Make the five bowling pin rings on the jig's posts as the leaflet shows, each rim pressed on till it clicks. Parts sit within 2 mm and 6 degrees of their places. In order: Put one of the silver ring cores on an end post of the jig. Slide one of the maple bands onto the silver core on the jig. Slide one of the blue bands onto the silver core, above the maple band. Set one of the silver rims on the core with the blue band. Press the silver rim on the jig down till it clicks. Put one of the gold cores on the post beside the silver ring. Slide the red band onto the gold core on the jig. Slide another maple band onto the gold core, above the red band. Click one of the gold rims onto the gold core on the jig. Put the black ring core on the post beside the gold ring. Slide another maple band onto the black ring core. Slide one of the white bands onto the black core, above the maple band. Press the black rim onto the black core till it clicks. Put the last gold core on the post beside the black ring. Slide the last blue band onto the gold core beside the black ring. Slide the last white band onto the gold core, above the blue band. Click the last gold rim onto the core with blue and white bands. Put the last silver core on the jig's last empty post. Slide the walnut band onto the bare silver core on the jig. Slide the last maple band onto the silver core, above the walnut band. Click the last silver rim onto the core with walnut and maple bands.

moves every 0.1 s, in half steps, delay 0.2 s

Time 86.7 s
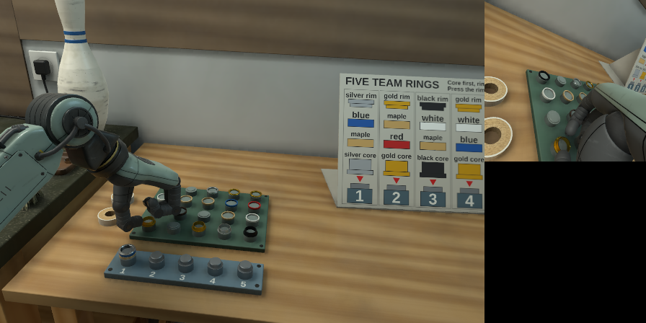C525 R462593384500600500571500570012t522534629i524577631m508552590r487548580e403571291

Rt500503500i500495500
Rt500503500i500495500
Rt500503500i501494500
Rt500500499i500498499
Rt501503498i501496497m500500497r500500497
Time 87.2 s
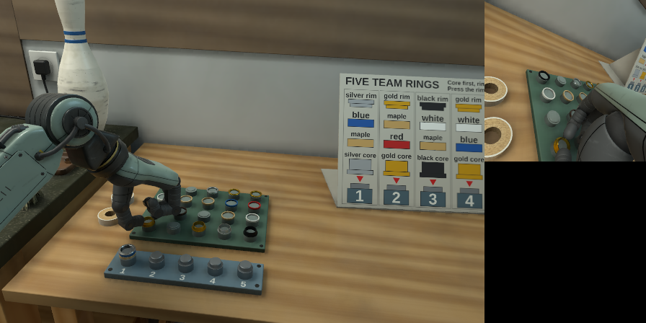C525 R462593384501600500571500570006t522537629i524571632m508552590r487548580e403571291

Rm500500496r500500496
Rt501505498i501495498
Rm500500496r500500496
Rm500500496
Rm500500496r500500497
Rm500500496r500501497
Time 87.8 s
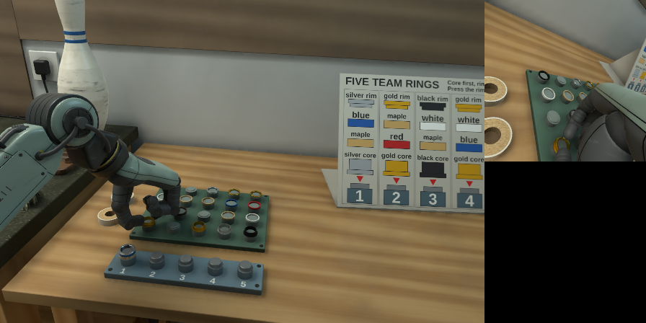C525 R462593384500600500571500570006t522537629i524571631m508552585r487548575e403571291

R498496500
R498494500m500501497r500501498
R500492500
R500490500t500504498r500501498
hold
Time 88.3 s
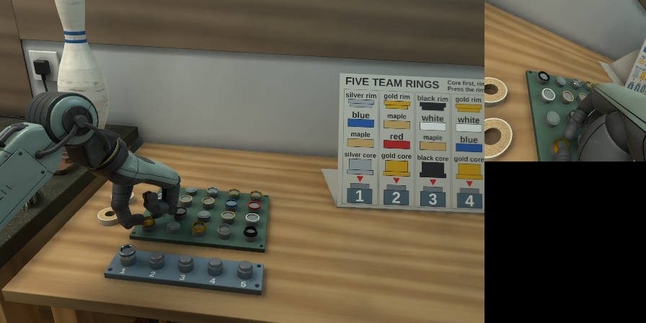C525 R462593384500600500571500570006t523537629i524571632m508553579r487550571e403571291

hold
hold
R504488496
R505476489502500502500
R510478477
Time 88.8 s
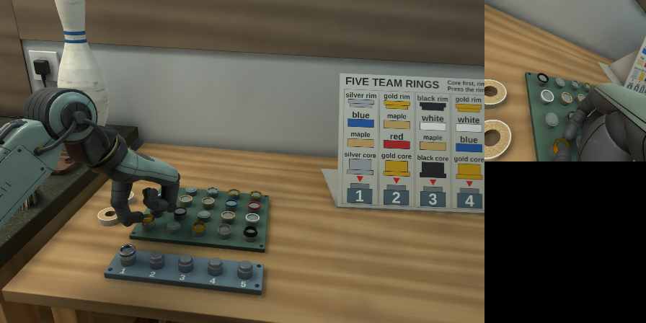C525 R462591384500600500571500570007t523537629i524571632m508553578r487551569e403571292

R515486464504500502500
R519492450504500502500
R524496439504500504500
R526500435506500503500
R528504435
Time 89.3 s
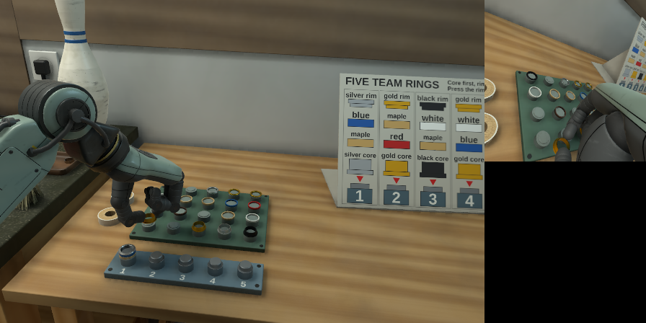C525 R465587374499600503571499570007t523537629i524571632m508553578r487551569e400571287

R523508443504500502500
R516510458504500502500
R509514473
R505514487500502500500
R504510496
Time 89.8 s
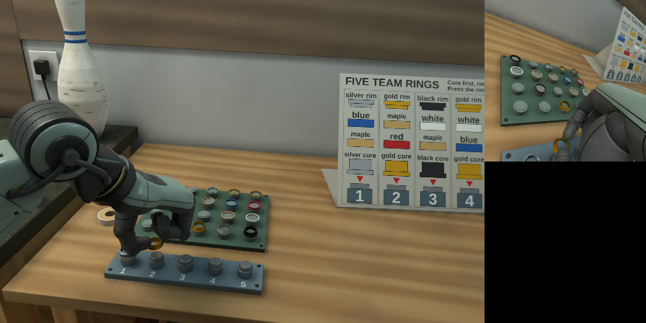C525 R471588361496600508571497570007t523537629i524571631m508553578r487551569e394571282

hold
hold
hold
R498500500
hold
R498502500
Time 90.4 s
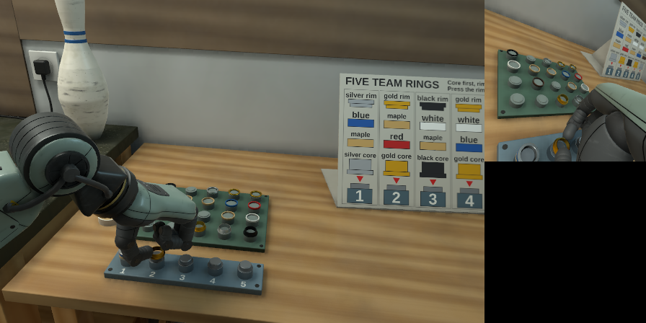C525 R472590359497600508572497570007t523537629i524571631m508553578r487551569e393571281

R498502500
hold
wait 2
R502500500
hold
R502502502
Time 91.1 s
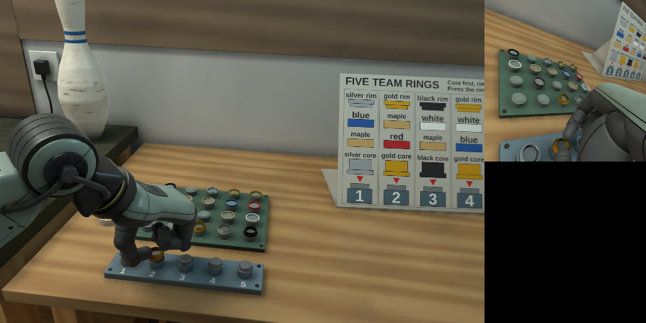C525 R471590359497600508572497570007t523537629i524571631m508553578r487551569e393571281

hold
hold
hold
R500502500
R500504500
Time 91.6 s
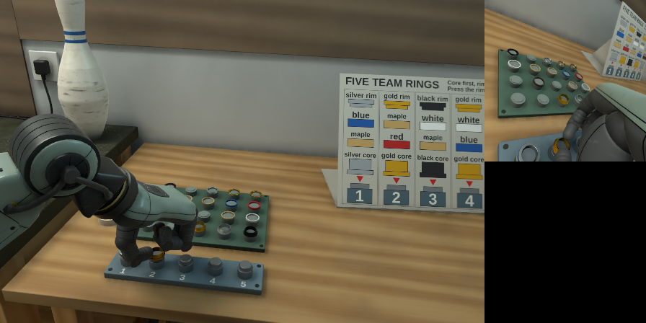C525 R472591359497600508572497570007t522537629i524571632m508553578r487551569e393571281

R498506500
R498506500
R500504500
hold
Rt500504499i501494497
